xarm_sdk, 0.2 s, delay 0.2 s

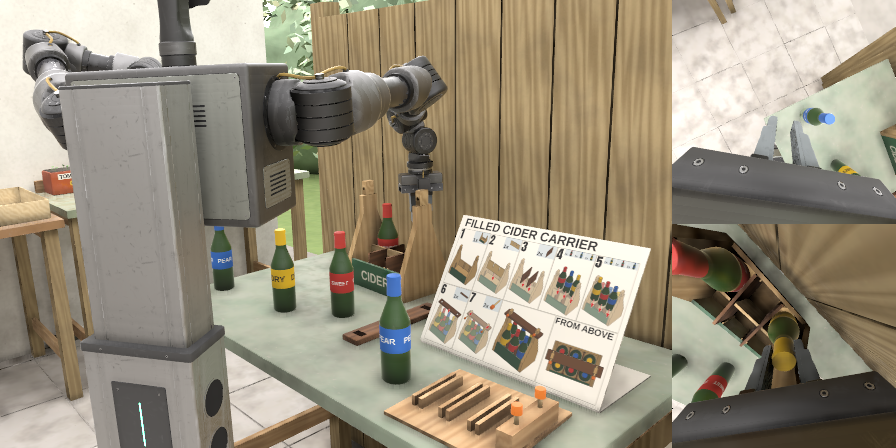R 668 -318 205, 0 -1 -100, 41 -91 1, 28. L 505 353 342, 35 12 -93, 33 -94 0, 20. Camera -957 -619 592, 92 31 -23, 31 -95 -5
right.set_servo_cartesian([668.2, -318.2, 204.8, 179.4, 0.0, 24.1])
right.set_gripper_position(218)
left.set_servo_cartesian([504.7, 352.7, 342.2, 179.7, -22.0, 19.4])
left.set_gripper_position(156)

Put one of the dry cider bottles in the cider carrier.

right.set_servo_cartesian([667.4, -318.3, 211.1, 179.4, -0.1, 24.1])
right.set_gripper_position(326)
left.set_servo_cartesian([516.7, 332.8, 324.6, 179.7, -22.5, 18.7])
left.set_gripper_position(256)
